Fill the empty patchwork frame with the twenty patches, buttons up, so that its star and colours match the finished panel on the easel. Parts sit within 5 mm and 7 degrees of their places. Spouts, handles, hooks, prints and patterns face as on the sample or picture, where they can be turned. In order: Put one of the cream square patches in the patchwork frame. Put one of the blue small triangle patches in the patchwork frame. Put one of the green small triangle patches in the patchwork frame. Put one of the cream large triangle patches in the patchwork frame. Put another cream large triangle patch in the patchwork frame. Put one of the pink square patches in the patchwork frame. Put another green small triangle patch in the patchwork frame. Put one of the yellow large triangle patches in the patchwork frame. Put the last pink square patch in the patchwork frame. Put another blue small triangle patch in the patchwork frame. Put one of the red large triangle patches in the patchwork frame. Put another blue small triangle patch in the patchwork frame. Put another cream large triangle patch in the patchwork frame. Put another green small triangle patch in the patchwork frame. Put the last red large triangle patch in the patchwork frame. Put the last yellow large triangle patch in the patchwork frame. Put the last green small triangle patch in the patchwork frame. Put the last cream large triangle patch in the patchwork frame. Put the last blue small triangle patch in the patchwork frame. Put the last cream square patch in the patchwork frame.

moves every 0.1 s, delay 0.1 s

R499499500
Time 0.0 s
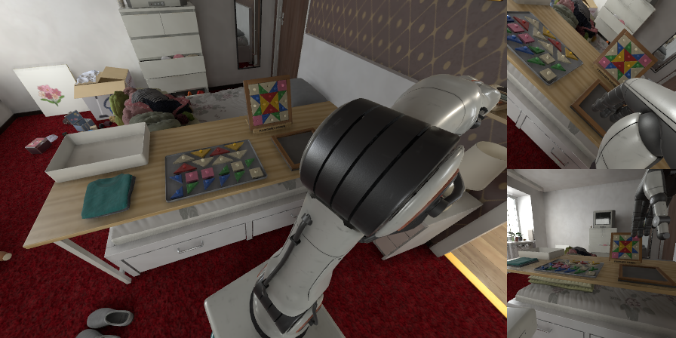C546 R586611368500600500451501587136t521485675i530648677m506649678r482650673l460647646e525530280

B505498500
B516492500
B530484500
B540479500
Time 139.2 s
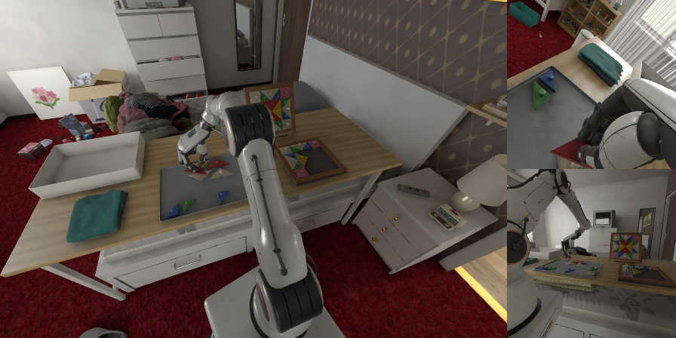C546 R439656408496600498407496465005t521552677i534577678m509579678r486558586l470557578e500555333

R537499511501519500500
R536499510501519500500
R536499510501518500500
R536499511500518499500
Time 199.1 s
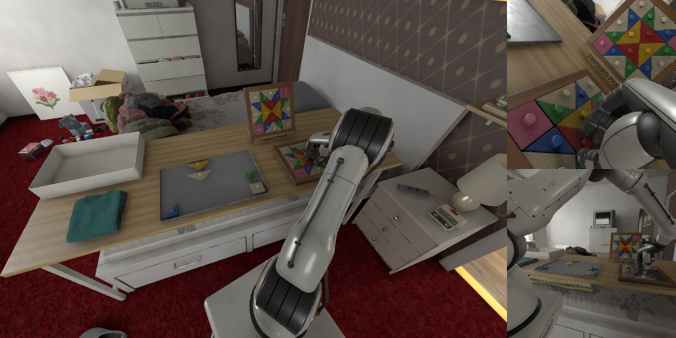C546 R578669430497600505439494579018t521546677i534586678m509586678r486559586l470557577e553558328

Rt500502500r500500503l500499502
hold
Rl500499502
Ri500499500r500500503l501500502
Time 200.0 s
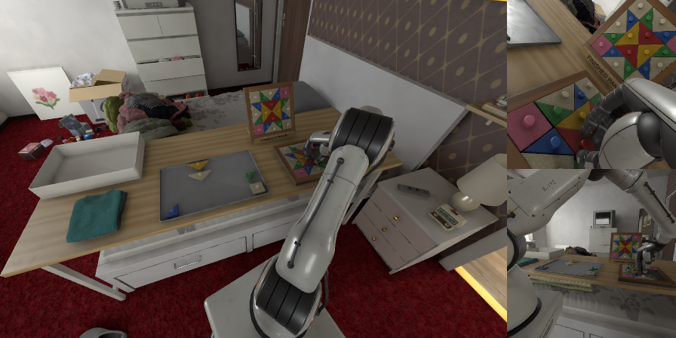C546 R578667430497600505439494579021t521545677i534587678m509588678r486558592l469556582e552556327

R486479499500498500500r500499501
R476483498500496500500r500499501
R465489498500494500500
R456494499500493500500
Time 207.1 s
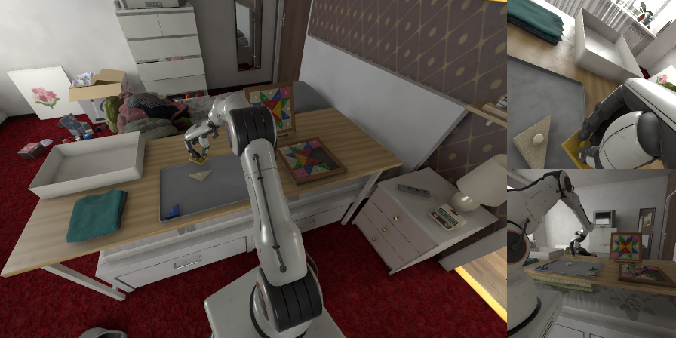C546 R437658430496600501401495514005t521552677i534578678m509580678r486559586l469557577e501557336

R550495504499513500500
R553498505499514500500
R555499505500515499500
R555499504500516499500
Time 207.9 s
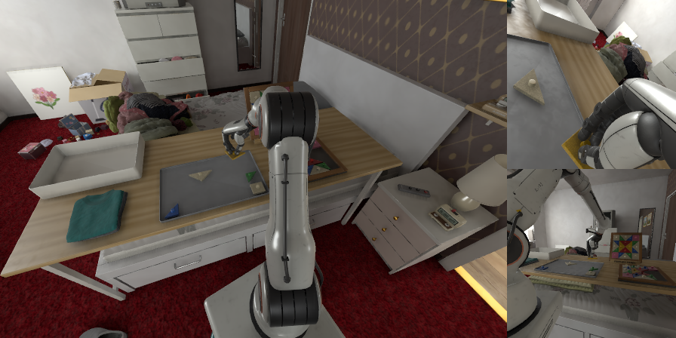C546 R483656434496600502417495556005t521552677i534578678m509580678r486559586l469557577e518546326

R554499504500515499500
R555500504500515499500
R555499505500515499500
R555499504500515499500
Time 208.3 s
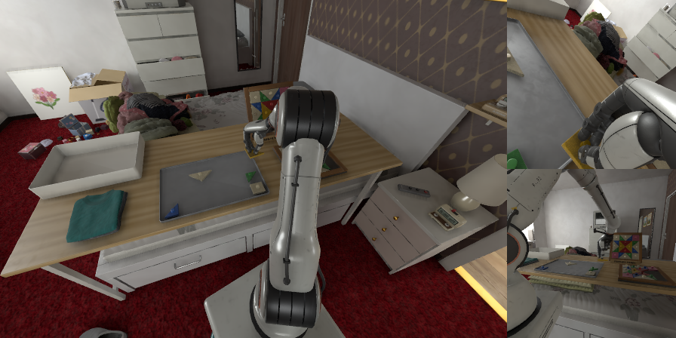C546 R507656436496600503432495573005t521552677i534578678m509580678r486559586l469557577e525544323

R554499504500515499500
R554499505500515498500
R554499505500515498500
R555499505500516499500
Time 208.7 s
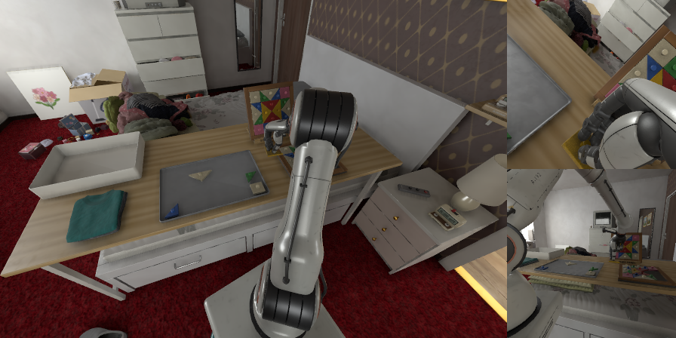C546 R531656438497600503451496587005t521552677i534578678m509580678r486559586l469557577e531544321

R554499504500516499500
R554499504501515499500
R553500505501515499500
R554502505500515499500
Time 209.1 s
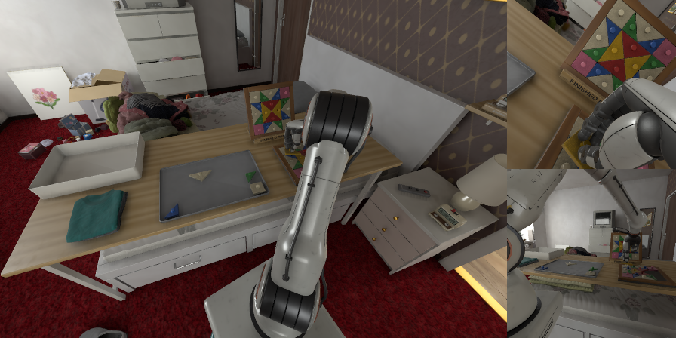C546 R555656440497600504473495596005t521552677i534578678m509580678r486559586l469557577e537546322

R553505505500515498500
R549506504500515498500
R542507503500514498500
R531506503501512499500
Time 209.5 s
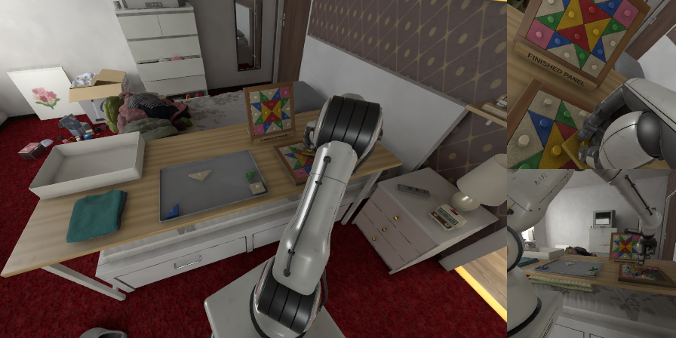C546 R578659442499600504496496600005t521552677i534578678m509580678r486559586l469557577e543550324

R520506502501509499500
R510503501501505498500
R503501500500503498500
R499499500500501499500
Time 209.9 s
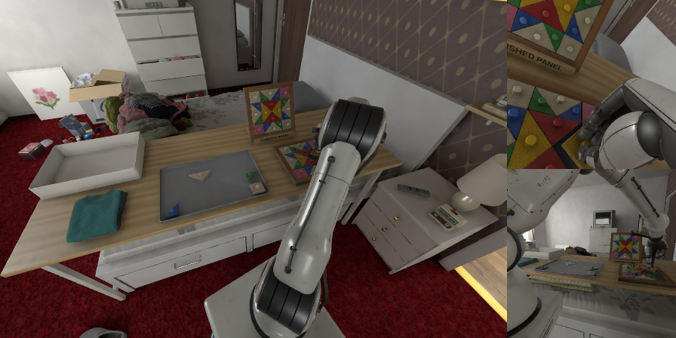C546 R586662442500600504507496600005t521552677i534578678m509580678r486559586l469557577e545551325

hold
R499499499
hold
R499500499
R499502499500501500500
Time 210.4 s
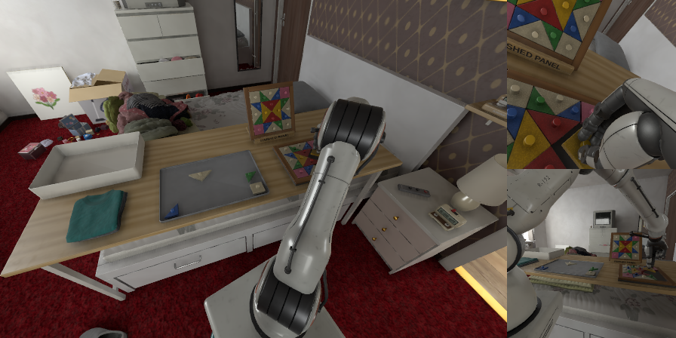C546 R586662442500600504508496600005t521552677i534578678m509580678r486559586l469557577e545551325

R498506499501501501500
R498508499501501501500
R499509498
R499509498
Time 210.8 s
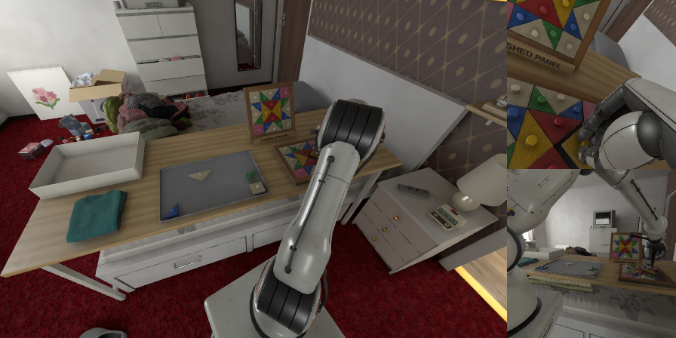C546 R586665443500600505509495599005t521552677i534578678m509580678r486559586l469557577e545552326

R498507499
R497505499
R496503499
R496502499
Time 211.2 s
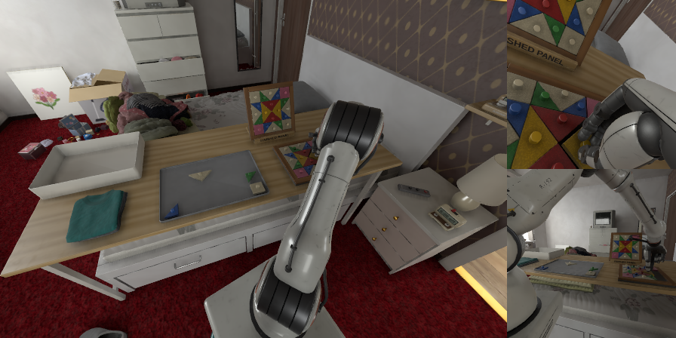C546 R585668442499600505509495599005t521552677i534578678m509580678r486559586l469557577e545553327

R497501499t500502500i500499500m500499500
R498502499t500501500i500499500m500499500
R499502499t500499500i500501500m500501500
Rt500498500i500502500m500502500
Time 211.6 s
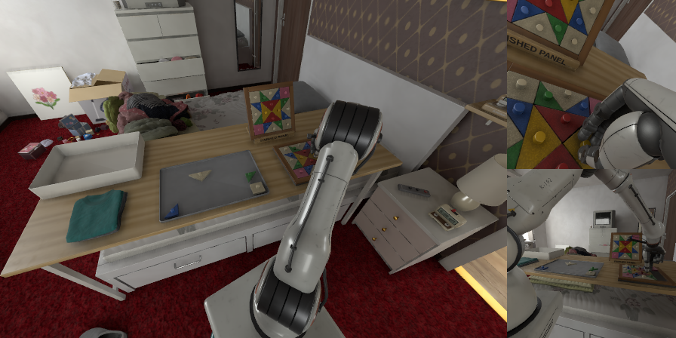C546 R584669442500600505509495599006t521552677i534578679m509580678r486559586l469557577e545553327

Rt500497500i500503500m500503500
R499500499t500496500i500503500m500503500
R499499499t500494500i500504500m500503500
R499498499t500494500
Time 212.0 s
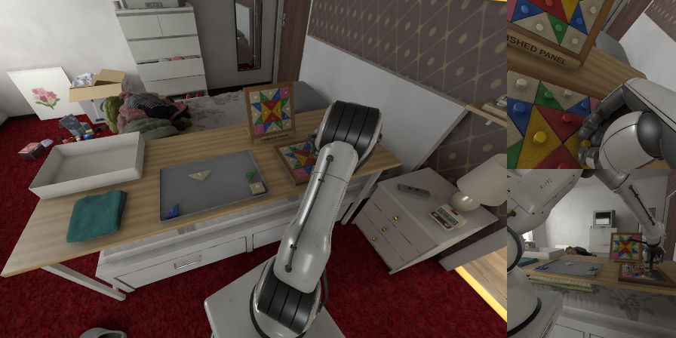C546 R584669443500600505509495599011t521550676i534581679m509583678r486559586l469557577e545553327

R500497499
Rt501496501
Rt501501500i500502500r500499502l500499502
Rt500503500r500500503l501498503
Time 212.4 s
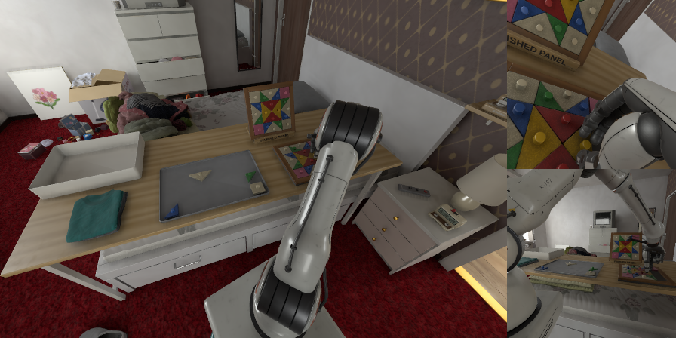C546 R584669442500600505509495599019t521544677i534584679m509585678r486559586l469557578e545553327

Rr500500503l501498504
Ri500500499r500500503l501499503
Rt500501500r500500503l501500503
Rr500500503
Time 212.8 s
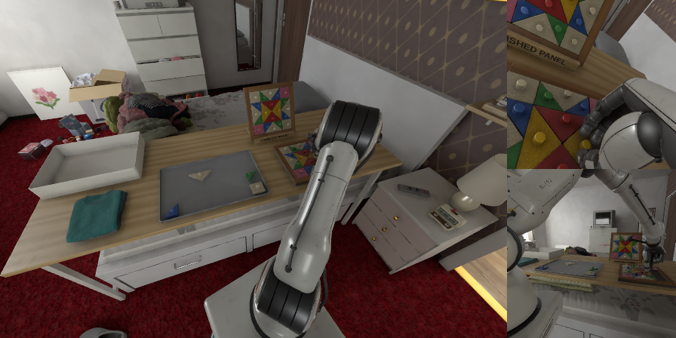C546 R584669442500600505509495599016t521547677i534585678m509585678r486558591l470555582e545553327

Rl501501502
R498499498r500499502
hold
Rl500500501
hold
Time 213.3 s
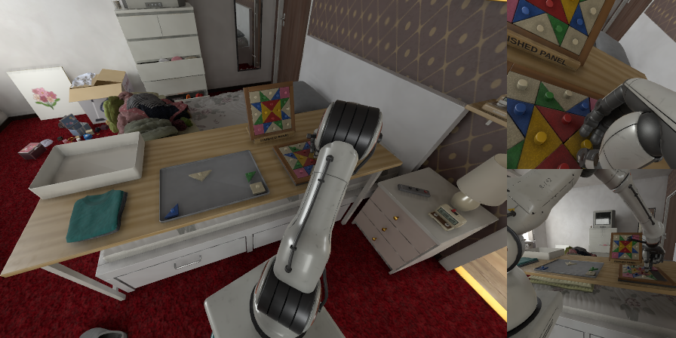C546 R584669442500600505509495599016t521548677i534585678m509585678r486557593l470555585e545553327

hold
R499495499t500497500i500503500m500503500
R499491499
R497485498m500503500
R494480497
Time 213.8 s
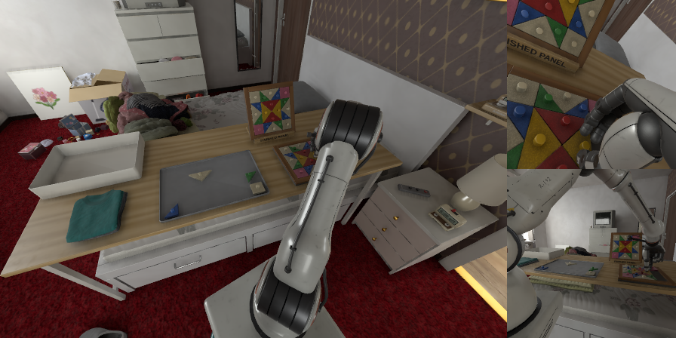C546 R583665442500600505509495599021t521545677i534588678m509587678r486557594l470555585e544551325

R487480494500498500500
R478483490500496500500
R466489486500495500500
R457494483500494500500
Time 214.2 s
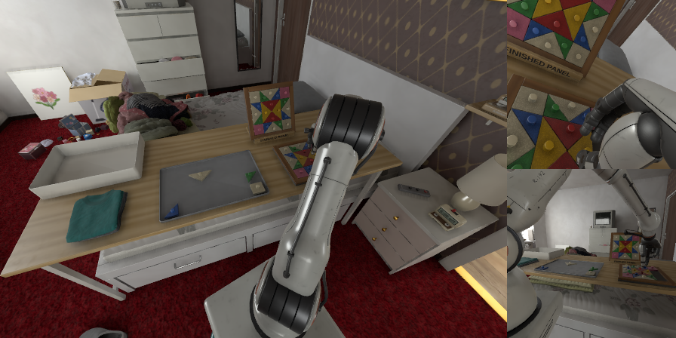C546 R574658439500600506504494600022t521545677i534588678m509588678r486557594l470555585e539545320

R453498481499493500500
R451499480499492500500
R451499480500492501500
R450499480500493501500
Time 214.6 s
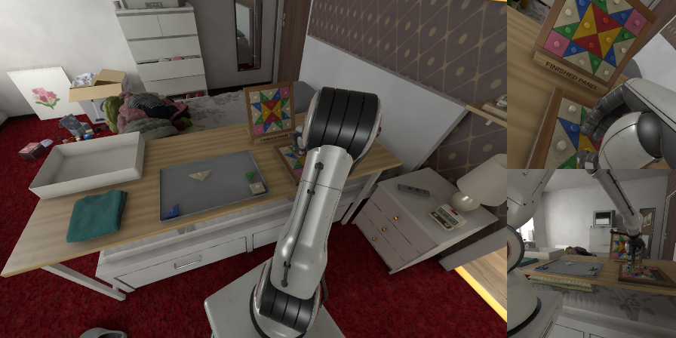C546 R553658431500600506494494600022t521545677i534588678m509588678r486557594l470555585e531539312

R450500479499493501500
R450500479499492500500
R450500480499492500500
R450500480499492501500
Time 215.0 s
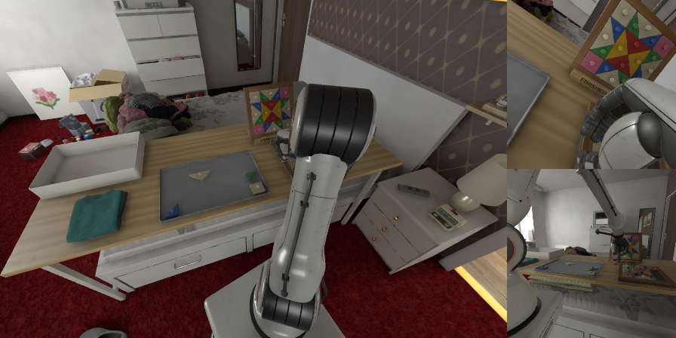C546 R531658423500600505483495598022t521545677i534588678m509588678r486557594l470555585e524535305

R451502480499492501500
R451504480499492501500
R453508481499492501500
R457509483500493501500
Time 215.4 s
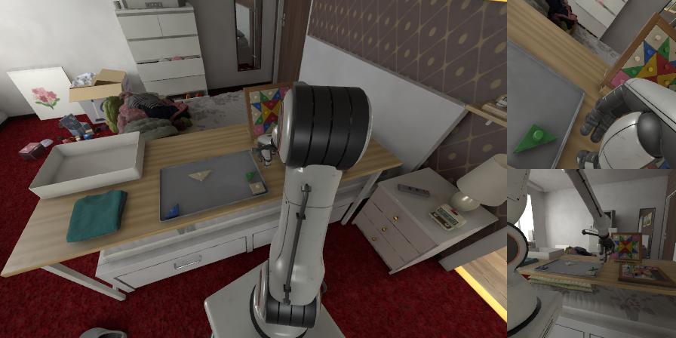C546 R510660414499600505471495596022t521545677i534588678m509588678r486557594l470555585e519533300

R466509486500494501500
R475507490500495501500
R486505494499497501500
R494502497499498501500
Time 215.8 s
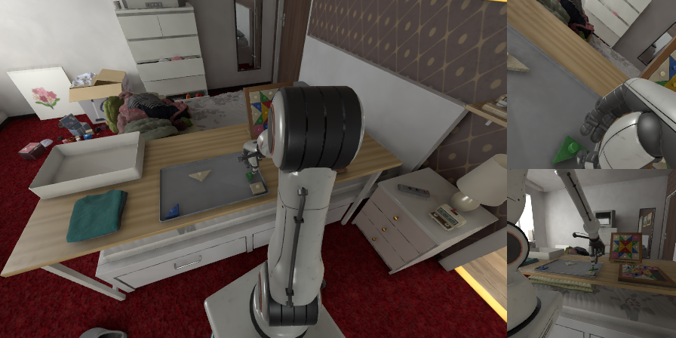C546 R498664410499600504464496593022t521545677i534588678m509588678r486557594l470555585e517533300

R498500499
hold
hold
hold
hold
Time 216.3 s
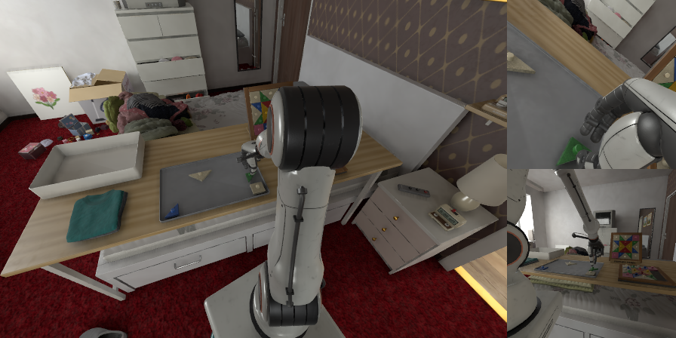C546 R497664410498600504463496593022t521545677i534588678m509588678r486557594l470555585e517533300

hold
R501500500
hold
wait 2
R500504498
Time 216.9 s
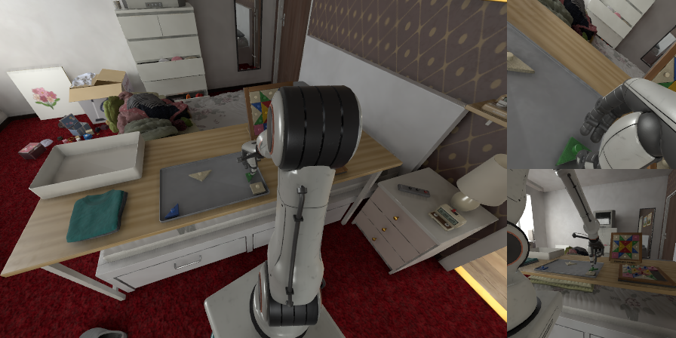C546 R497664410498600504464496593022t521545677i534588678m509588678r486557594l470555585e517533300

R500509498t500502500i500498500m500498500
R500513498t501504499i499500500l500500499
R500514498t501507499i499498500m500497499r500500496l501501496
R500510499t500501500i500501500m500499500r500500501l501500500
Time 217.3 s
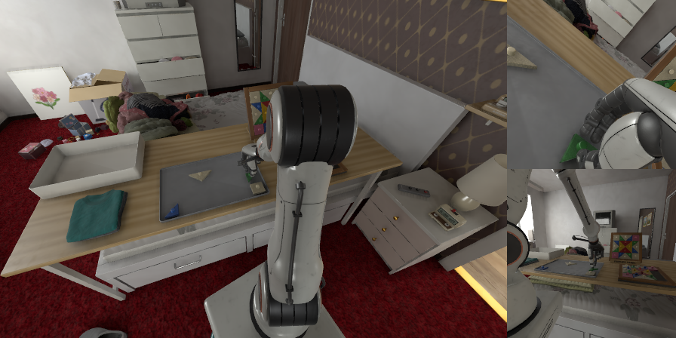C546 R497669409498600504463496593017t522548676i533587678m509586678r486557593l470556584e517534304

R500506499t500503499i500498499m500498499r500500499l501500500
R500502499501500500500t499497501i500499501m500500501r500500502l500500502
Ri500499501r500500501l500500501
Rt500497501
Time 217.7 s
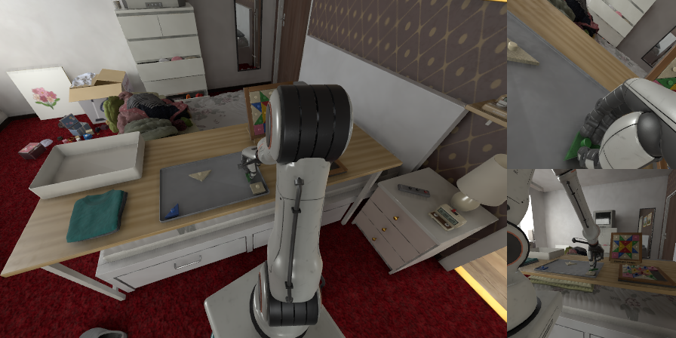C546 R497671409498600504463495593017t521548677i533586678m509585678r486557593l470556584e517535305

Rt500502500i500497500m500497500
Rt500506500i500494500m500494500
Ri500494500m500494500
Rt500505500i500493500m500494500
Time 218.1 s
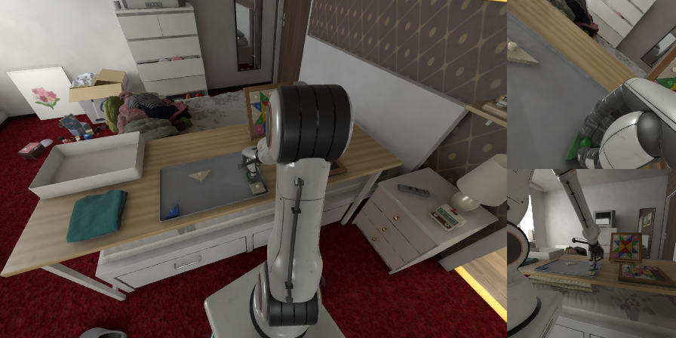C546 R497671409498600504463495593008t521551677i534581679m509581679r486557594l470555585e517535305

Rt500500499m500498499
Rt500504498i500497498m500497498r500500499l500500499
Rt501508497i499497498m499497498r500500496l501500496
Rt501508498i499499499m499498499
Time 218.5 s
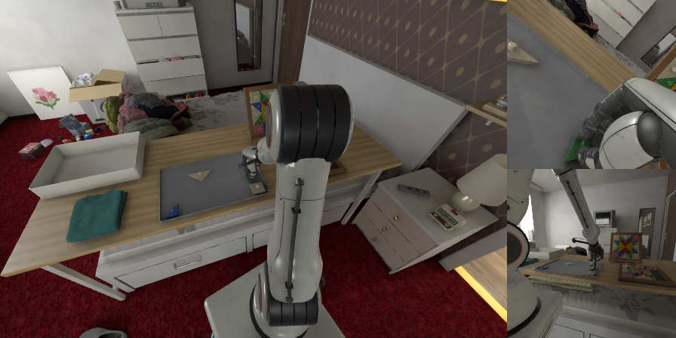C546 R497671409498600504463495593006t521551676i534579678m509579678r486557592l470555583e517535305

Rr500500496l501501496
Rm500498499r500500496l501501496
Rt500505499i500496499r500500496
R500498500r500501496l500501497
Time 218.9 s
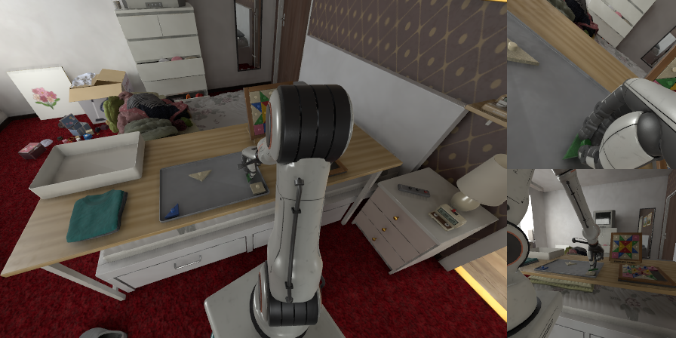C546 R497671409498600504463495593006t521552676i534580679m509579678r486557587l470556578e517535305

R500495500t500504499i499497499
R501489499i499498499m500499499r499502498
R502480500r499501500
R505473502t500504499m500499500l500500501
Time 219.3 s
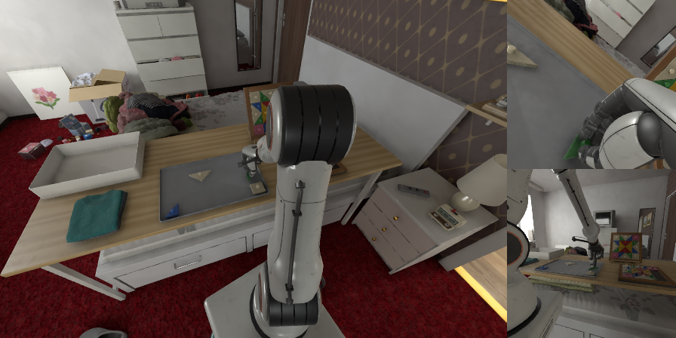C546 R498666410498600505463495593006t521552676i534579678m509579678r486558584l470557576e517534302

R513472506
R522477510r500500501
R533485515m500498499
R540492520
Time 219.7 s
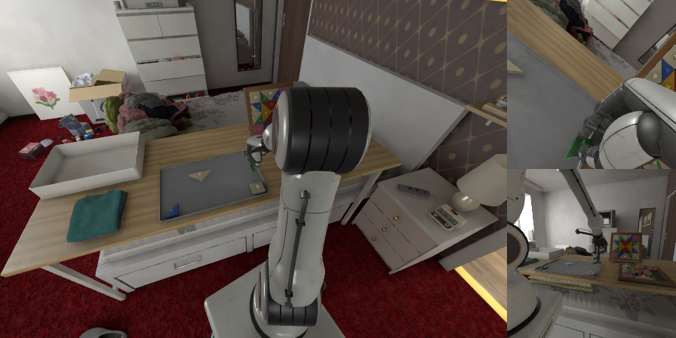C546 R507656414498600505463495593006t521552676i534579678m509579678r486558586l469557577e519533299

R545498522
R547499523
R548499524
R548499524
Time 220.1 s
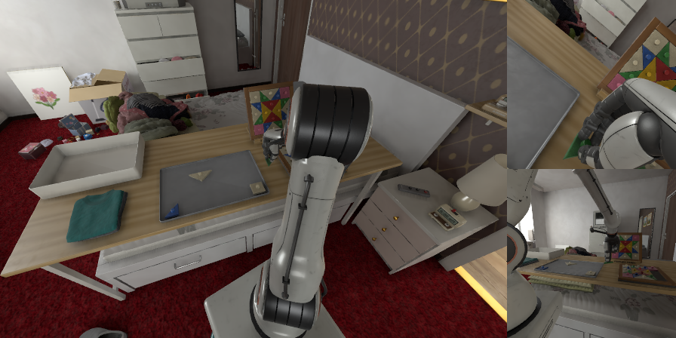C546 R527656424498600504463496593006t521552676i534579678m509579678r486558586l469557577e525537308

R547499523
R547499523
R548499523
R548499523
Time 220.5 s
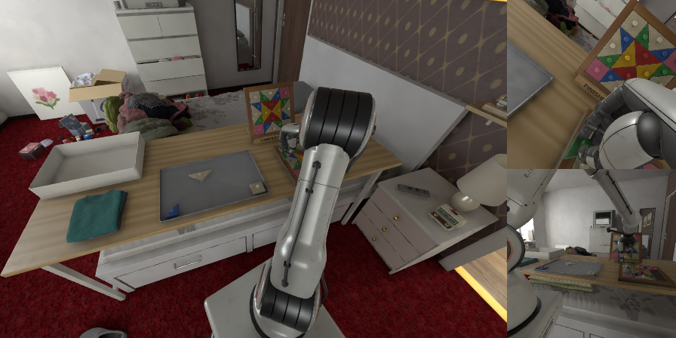C546 R548656434498600504463496593006t521552676i534579678m509579678r486558586l469557577e534543318

R548499523
R547499523
R547501523
R546503523
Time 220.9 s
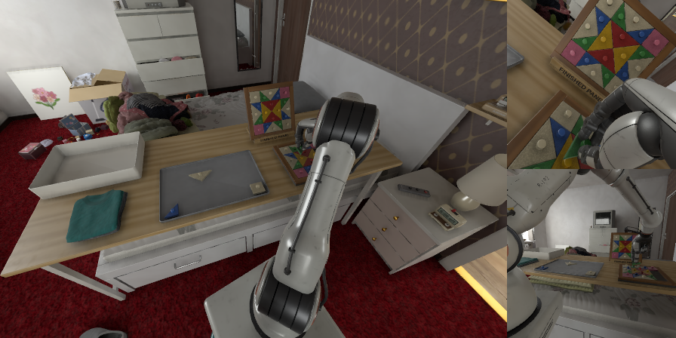C546 R569657444498600503463496593006t521552676i534579678m509579678r486558586l469557577e545554328

R543505522
R540507520
R532507516
R523506511
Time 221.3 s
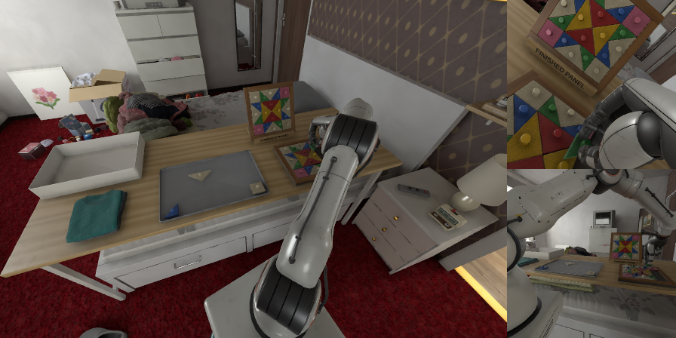C546 R587660453497600503463496593006t521552676i534579678m509579678r486558586l469557577e554568336

R513504506
R506502503501500499500
hold
hold
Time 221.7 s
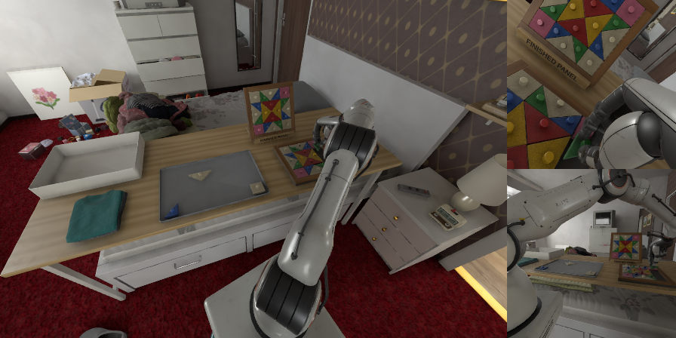C546 R591662455498600504463496593006t521552676i534579678m509579678r486558586l469557577e557572338

hold
hold
hold
R499498498
hold
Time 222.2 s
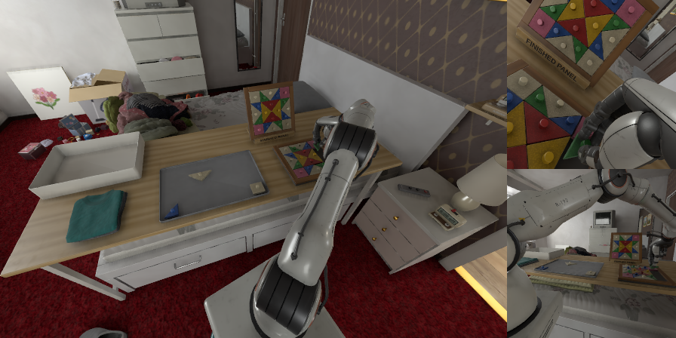C546 R591662455498600504463496593006t521552676i534579678m509579678r486558586l469557577e556572338

R499498499
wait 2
R500501499500499500500
R501504499501498500500
R501508498501497500500
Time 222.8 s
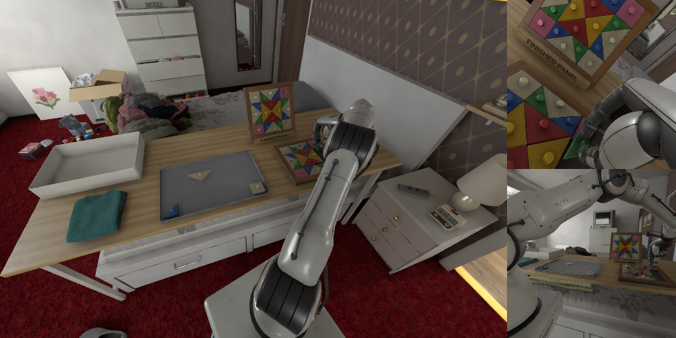C546 R591662455498600504462496593006t521552676i534579678m509579678r486558586l469557577e557572338

R501510498501497501500
R500510499
R500508499
R499505499
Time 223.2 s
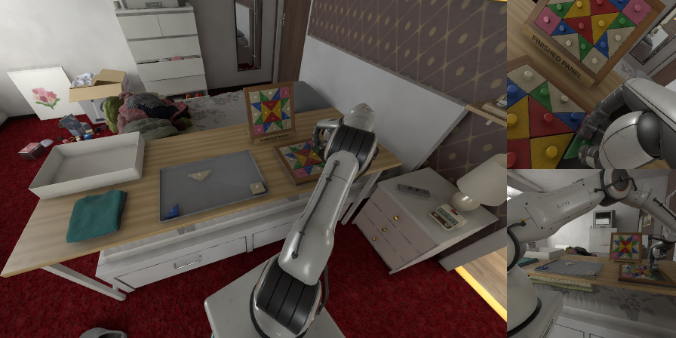C546 R591667455497600505459494591006t521552676i534579678m509579678r486558586l469557577e558575339

R499505499
R498503499
R498502499t500503499m500499499
R499501499t500501500i500499500m500499500
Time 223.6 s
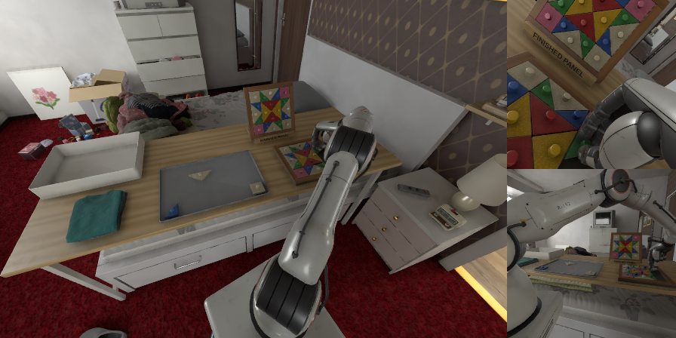C546 R591669455497600505460494591006t521552676i534579678m509579678r486558586l469557577e558575339

R499502499t500499500i500501500m500501500
Rt500499500i500502500
Rt500498500i500502500m500502500
Rt500497500i500503500m500503500
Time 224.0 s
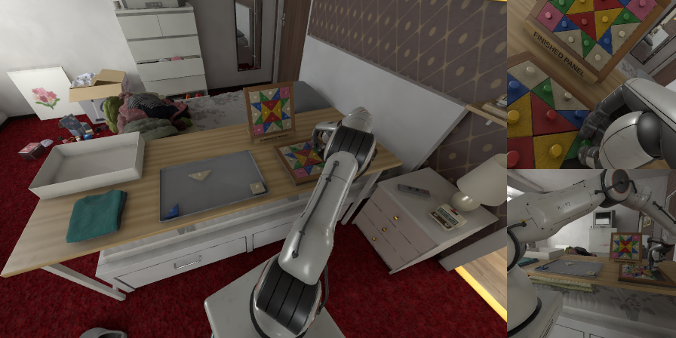C546 R591670455497600505460494591008t521551677i534581678m509580678r486558586l469557577e558576340

Rt500496500i500504500m500505500
R500497499t500498500i500504500
R500496499i500504500m500502500
Ri500502500m500501500r500499502l500499502
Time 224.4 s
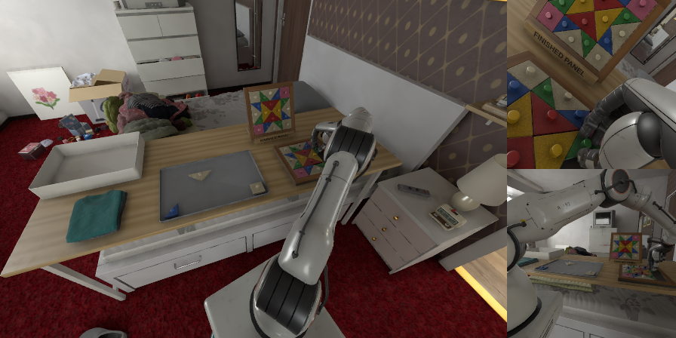C546 R591669455497600505460494591016t521548677i534585678m509585678r486558586l469557577e558575340

Ri500501500r500500503l501498504
Ri500499500r500500503l501498504
Rr500500503l501499504
Rr500500503
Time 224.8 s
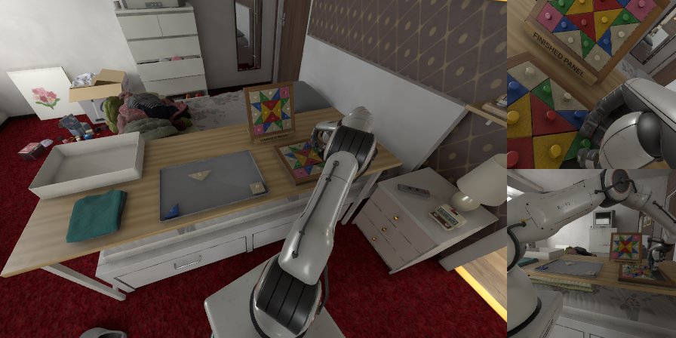C546 R591669455497600505460494591016t521548677i534586678m509585678r486558589l469555581e558575340

Rr500500503l501500502
R499498498t501497500i500503500m500503500r500500503l501500502
R499495498
R499491499
